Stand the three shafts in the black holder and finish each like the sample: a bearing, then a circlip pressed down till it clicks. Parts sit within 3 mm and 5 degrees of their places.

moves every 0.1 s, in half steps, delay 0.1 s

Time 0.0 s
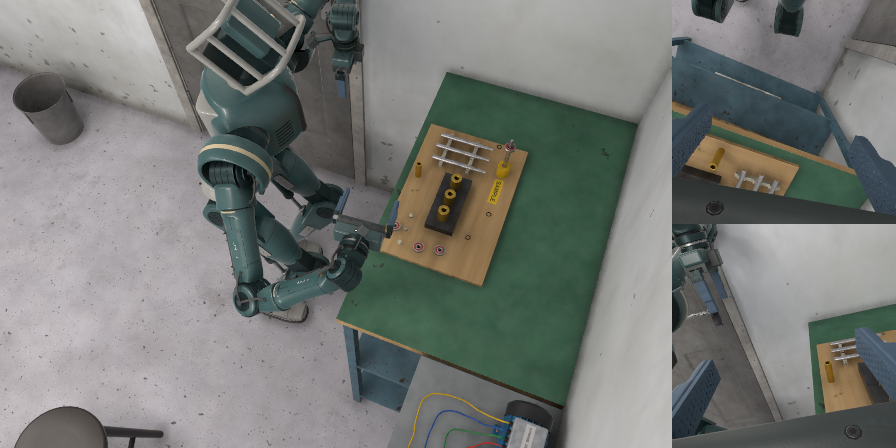C561 R504826451531507595595503469110e428869407 L489834550500600501524499597110e496784624

hold
B502498503
B506492511
B511484522
B517476531
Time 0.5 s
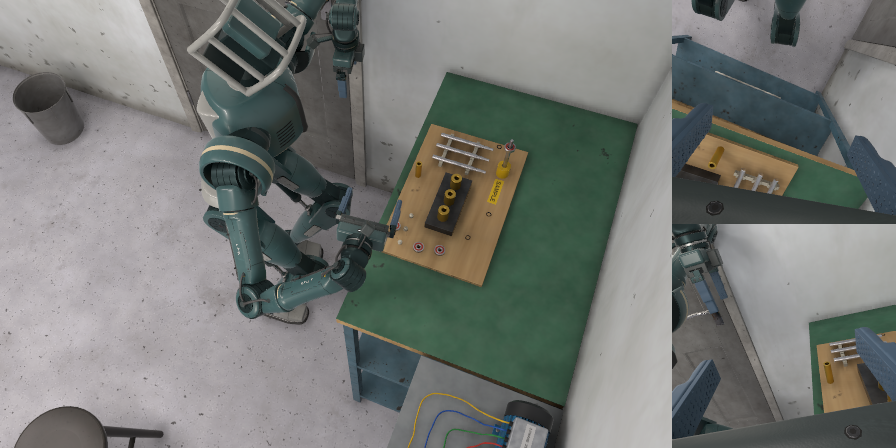C561 R506826451529507596596503471110e430869405 L489834549500600501521500598110e496784623

B521471538
B522470541
B522470541
B520473537
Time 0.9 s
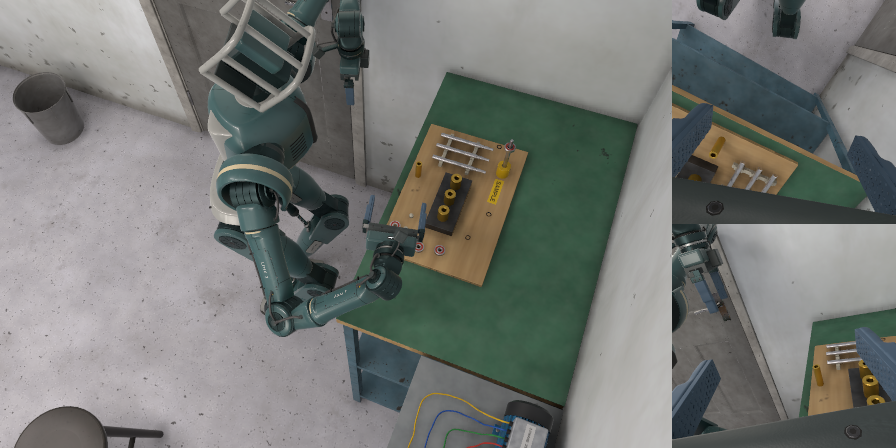C561 R521826447517507598598504482110e449869394 L493834543500600501510499599110e490784618

B516478530
B511485521
B505492511
hold
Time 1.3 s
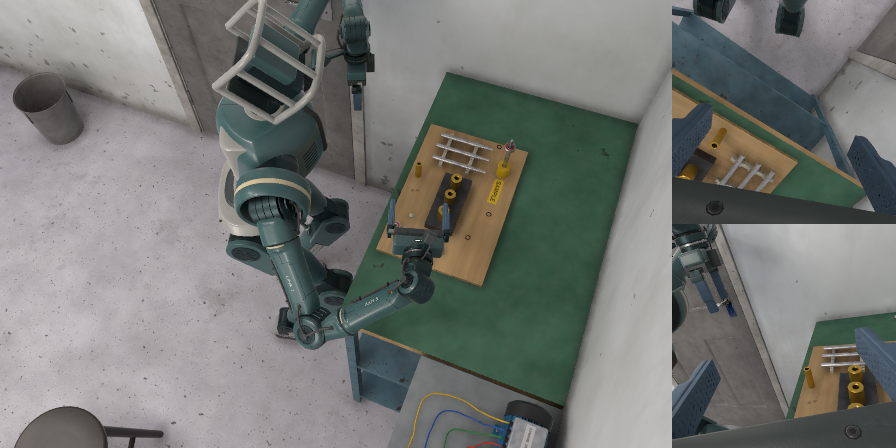C561 R531826445509507599599504491110e466869386 L495834538500600501502499600110e487784613

hold
hold
hold
hold
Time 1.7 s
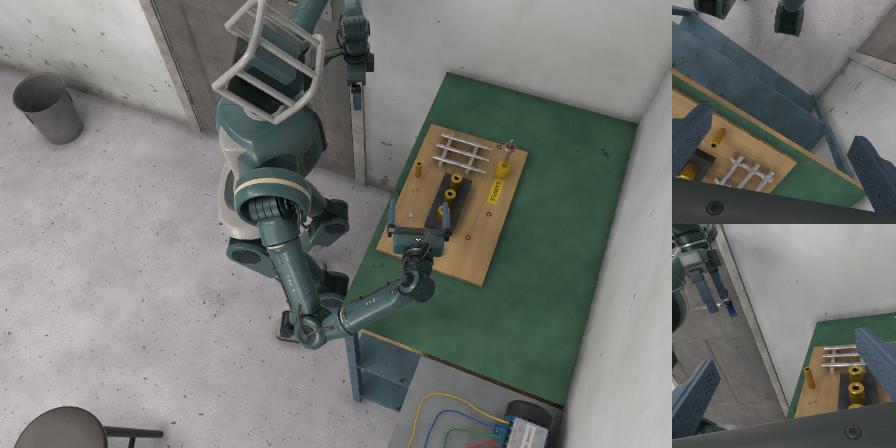C561 R531826446509507599599503491110e467869386 L495834539500600501502499600110e486784612

hold
R500498500 L500498500
R500486500e500486500 L500486500e500486500
R500470500e500470500 L500470500e500468500
R500458500e500458500 L500458500e500458500
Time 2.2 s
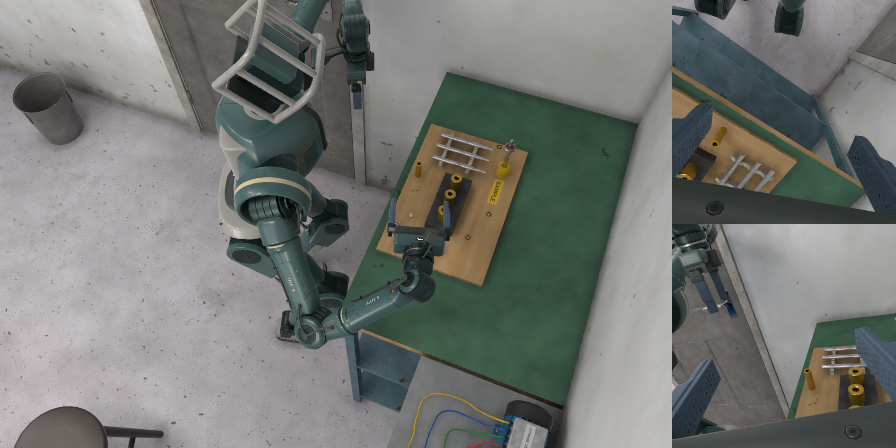C561 R531824445509507599599504491110e467868386 L495832539500600501502499600110e486783612

R500458500e500458500 L500458500e500458500
R500464500e498462501 L500464500e500462500
R500478500e498476501 L500480500e500476500
hold
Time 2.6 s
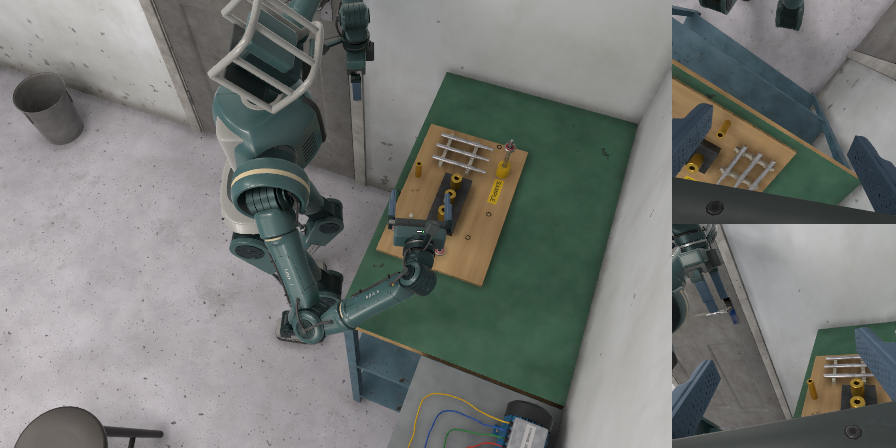C561 R531816445509507599599503491110e467859386 L495824539500600501502499600110e486774612

hold
hold
hold
R506512498493510504500
R513528496486520508500
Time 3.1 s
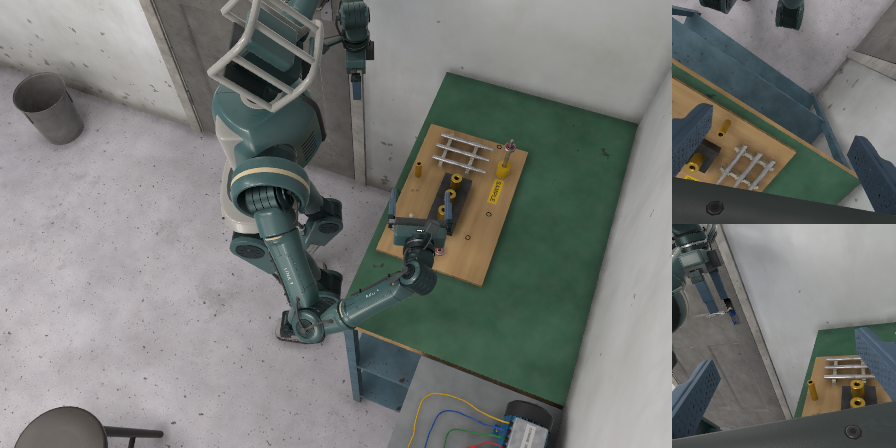C561 R531815446509507599599503491110e467858386 L495824539500600501502499600110e486773612

R521542492479532512500
R526552490474540518500
R528558488472544518500
R527560486470546519500
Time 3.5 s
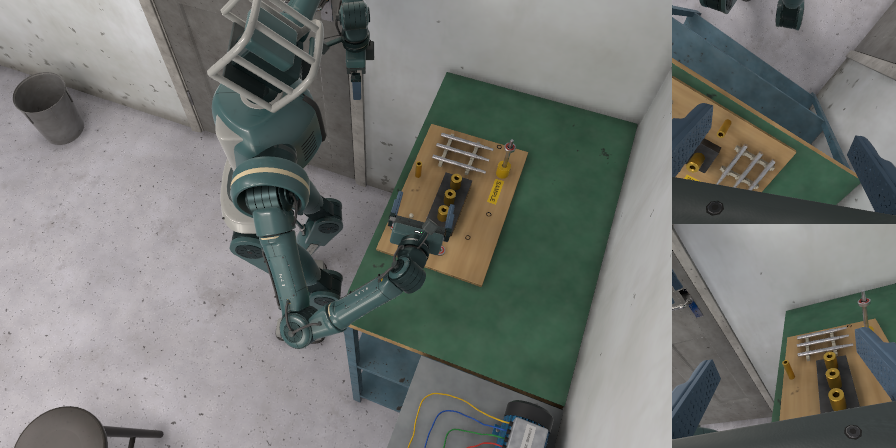C561 R535824444529523593594510468110e459855381 L495823539500600501502499600110e486773612

R527560486470546519500
R527560484470544519500
R524560483470544519500e489444474
R524560483468546519500e506442477
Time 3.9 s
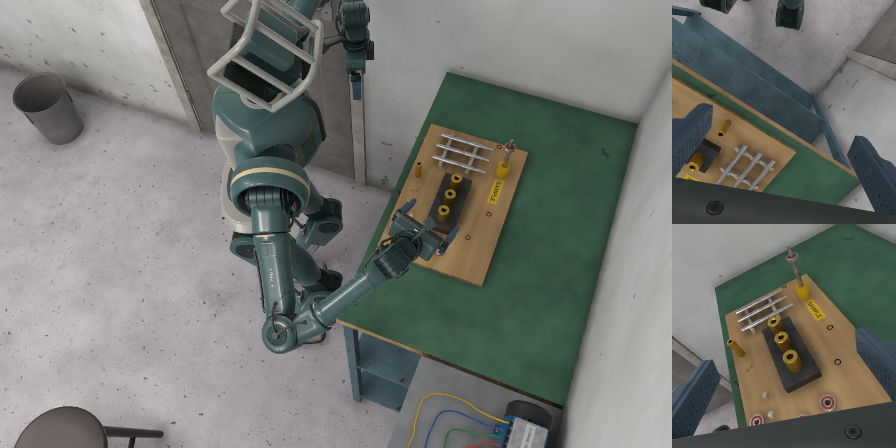C561 R541837441552547571576511437110e451845374 L495823539500600501502499600110e486773612

R522556483470544519500e523456485
R520548482473540516500e537488500
R514536484480532512500
R509524489488522508500
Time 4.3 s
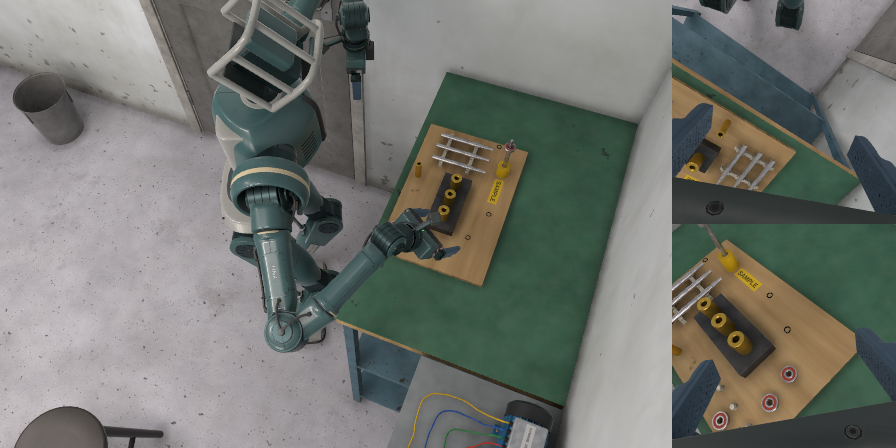C561 R546849437562567540551503414110e456837371 L495824539500600501502499600110e486773612

R505512495493512504500
hold
hold
hold
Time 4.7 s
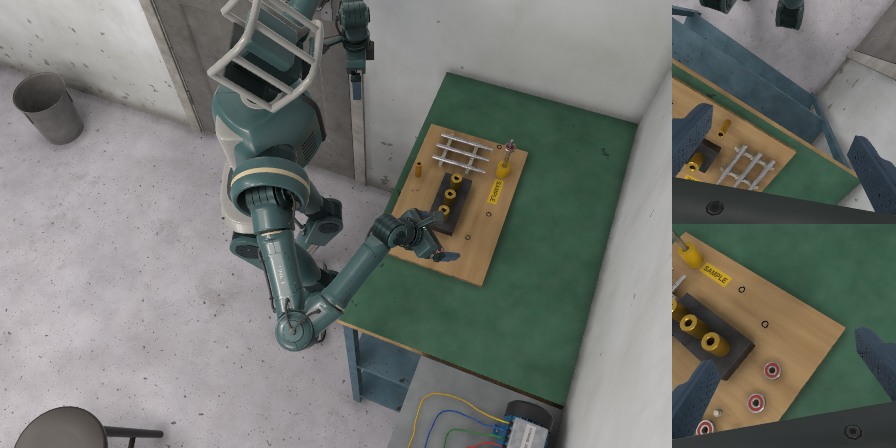C561 R547852436564572529542500409110e460839373 L495823539500600501502499600110e486773612

hold
L498500494496498501500
L498502486493496504500
L497504476490492507500
L496504464484488511500
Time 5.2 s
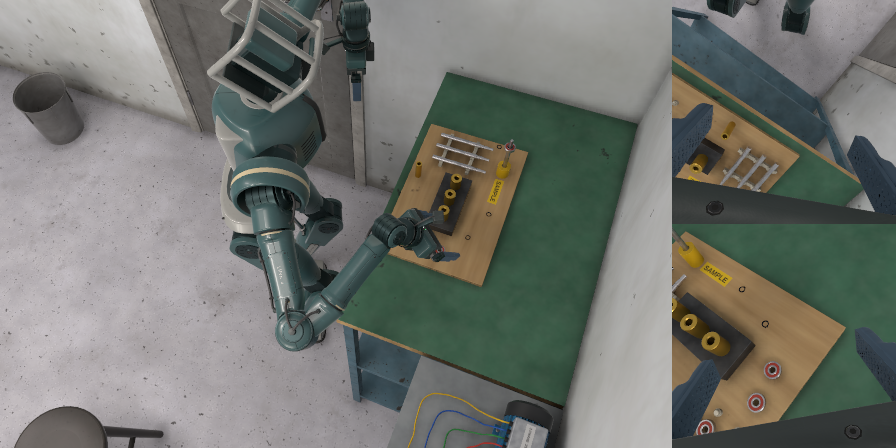C561 R547852436563572529542500409110e460839373 L495824537498600497500503600110e487773612

L493504454479486514500e522518496
L491502444474482518500e526524497
L490500436469476523500e524524497
L492494427466472528500e526526497
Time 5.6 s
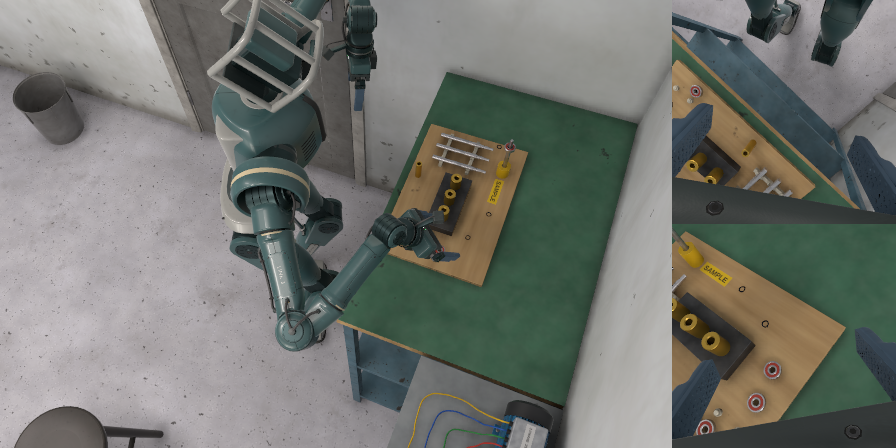C561 R547852436563572529542500409110e460839373 L493824526488597480486518597110e491776611

L494486419464470533500e531534493
L496478414461466540500e533540493
L502468410459460547500e532544495
L508458410459456553500e531548493
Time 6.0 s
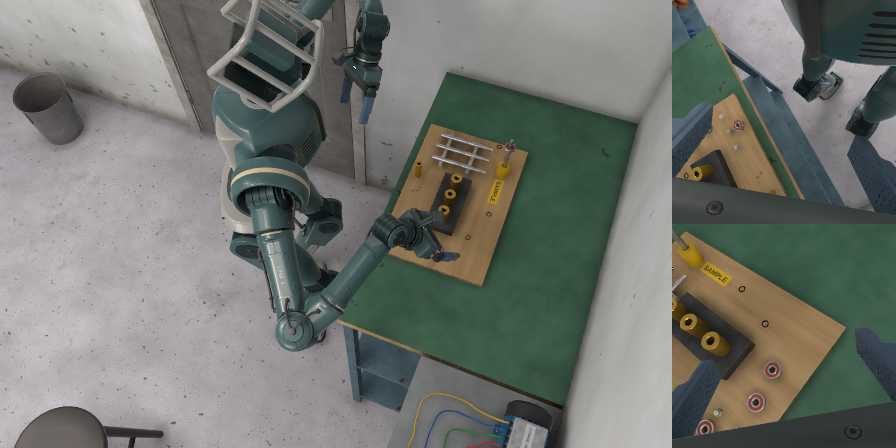C561 R547852436563572529542500409110e459839373 L492821508472582450456535583110e497783610

L519450412459452561500e532556495
L534442415457450568500e531562491
L553434423457448577500e529568492
L573434434457448583500e526572489
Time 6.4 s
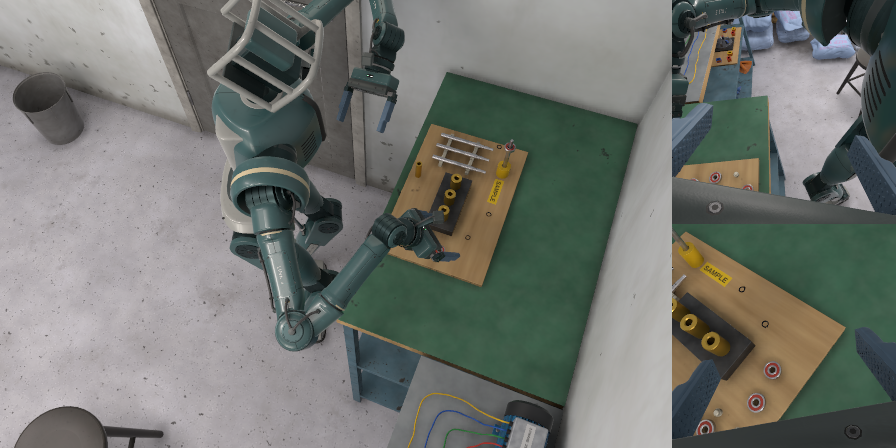C561 R547852436563572529542500409110e459839373 L497810489465546418416524549110e504794608

L593438447457448589500e521576492
L614446463456446596500e517580487
L627460479458448595500e513576486
L624478490462450579500
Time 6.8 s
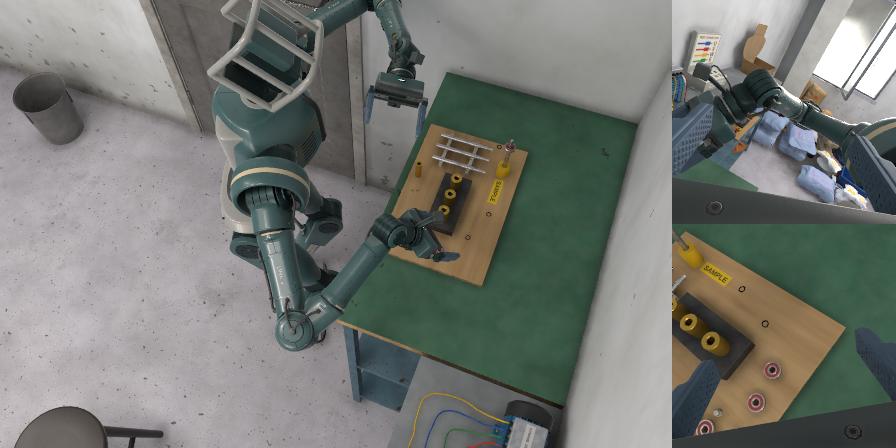C561 R547852436563572529542500409110e459839373 L519797479487499401406469513110e509810605

L612494497467452561500
L602504507471452552500
L599512518477450544500
L599514532485446529500e503506495
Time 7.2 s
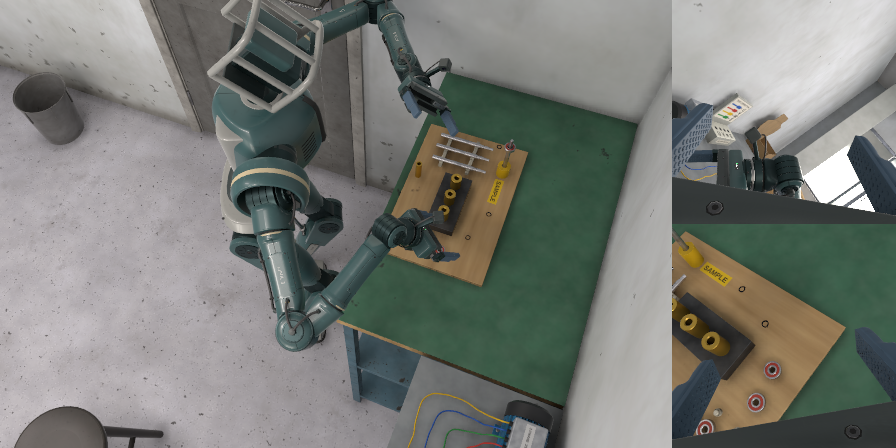C561 R547852436563572529542500409110e460839373 L542796479527479406428430494110e511819602

L591512543501444512500e501506498
L576516549517448501500e500502500
L562526549529454500500e499496502
L551538548538462504500e499492502
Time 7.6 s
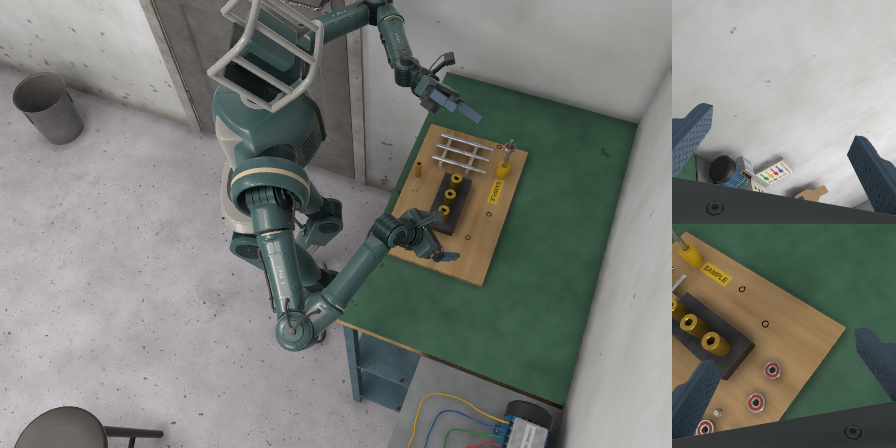C561 R547852436563572529542500409110e460839373 L561800488563486423442426466110e511820602

L540548545543468506500e500492500
L527556544548474509500e500494500
L514560544551482512500e497494505
L503564541552488514500e499494502
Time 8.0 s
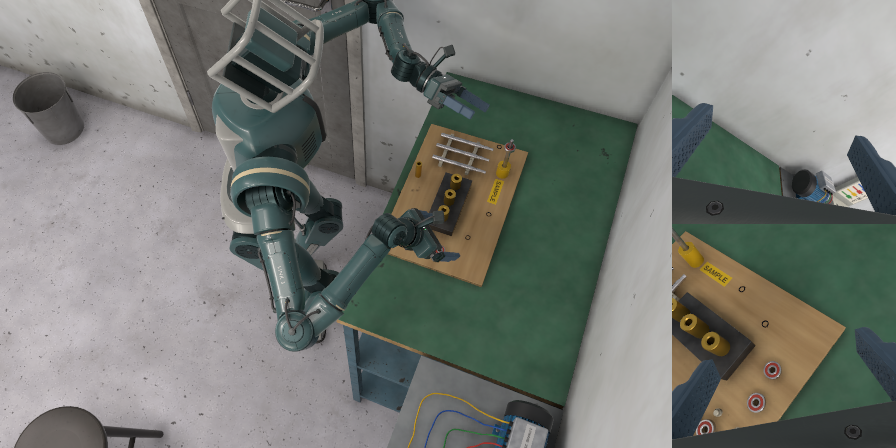C561 R547852436563572529542500409110e460839373 L568810497578513439457441432110e511819603

L494562537551494517500e500494500
L485560533551502517500e499496502
L478556531549506517500e499498504
L473552530544510517500e499496502
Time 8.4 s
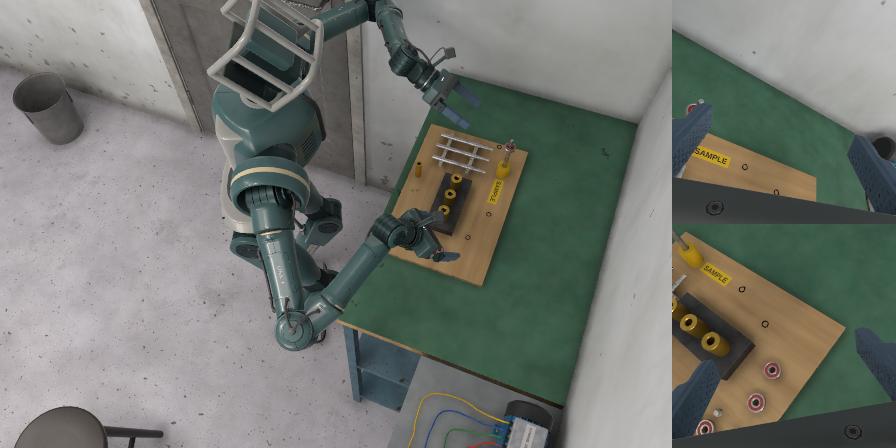C561 R547852436563572529542500409110e459839373 L567824505576543452464466413110e510818603

L470544525540512518500e501494498
L469538523536514517500e500496500
L469536521533516515500e500496500
L472530518527516513500e499498502
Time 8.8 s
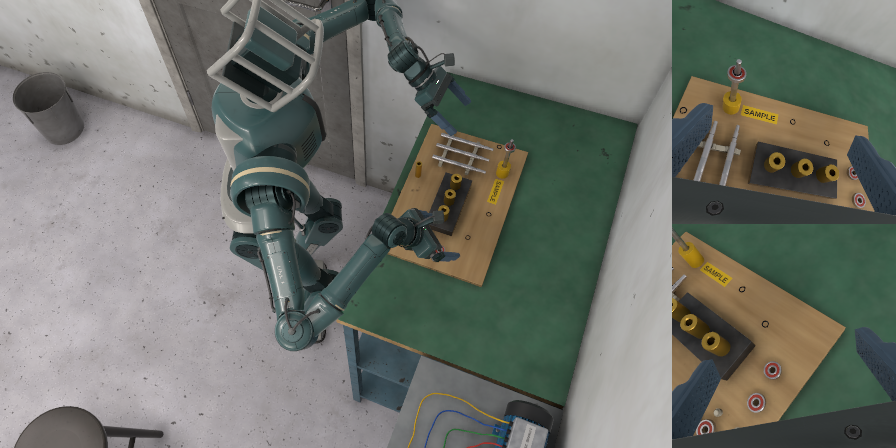C561 R547852436563572529542500409110e459839373 L560833511566564461458488410110e510817604

L473522516522514510500e499498502
L479516512517510510500e501498498
L484510509512508507500e501500498
L489508505509506504500
